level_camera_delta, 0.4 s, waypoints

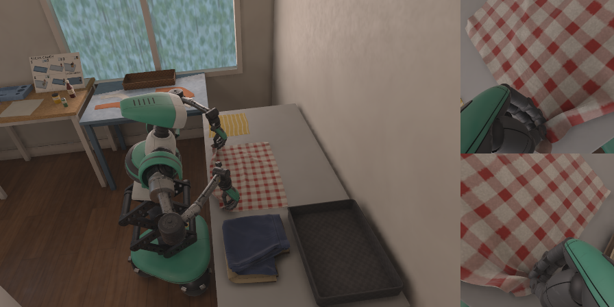R -95 1139 1037, -44 90 -9, 87 44 20, 0, tips 16 48 120, 20 59 126, 4 57 125, -13 53 122, -27 55 109. L -157 1139 1512, -46 89 -1, -89 -46 -2, 0, tips 18 -47 121, 22 -59 126, 4 -53 124, -13 -52 122, -28 -54 109. Base. Camera 1173, -4 62 78, 100 6 0

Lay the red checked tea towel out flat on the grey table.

R500500500500500500534t499473504i501512499m500515500r500517500l500518500 L500500501500500499534t497525504i499487500m500482502r500481500l500482500 B500500500
